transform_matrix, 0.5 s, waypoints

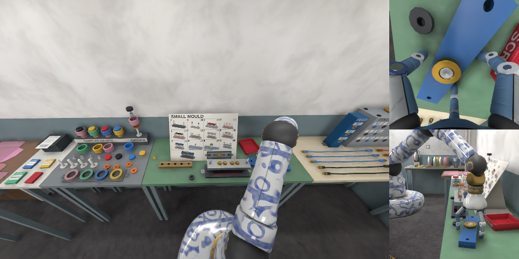R 462 -373 18, 0 1 -100, 96 -26 -1, 103, tips 0 -63 147, 50 29 147, -50 29 146. Base. Camera 25 141 702, 76 -9 -65, -11 -99 0
matrix: 0.265 0.964 -0.004 0.462 0.964 -0.265 0.009 -0.373 0.007 -0.006 -1.000 0.018; gripper: 0.103; thumb: 0.000 -0.063 0.147; index: 0.050 0.029 0.147; middle: -0.050 0.029 0.146
base: 0.000 0.000 0.000

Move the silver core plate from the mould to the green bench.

matrix: 0.241 0.971 -0.003 0.460 0.971 -0.241 0.007 -0.337 0.006 -0.004 -1.000 0.083; gripper: 0.118; thumb: 0.000 -0.067 0.147; index: 0.058 0.033 0.147; middle: -0.058 0.033 0.146
